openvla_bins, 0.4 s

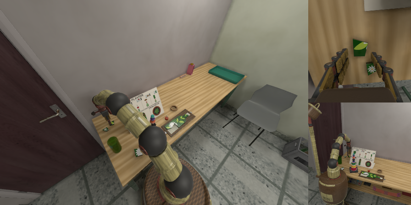R -436 179 993, -1 71 70, 58 57 -58, 59. Base. Camera 887, 1 -71 -70

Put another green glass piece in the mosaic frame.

129 128 129 128 128 128 113 128 128 128
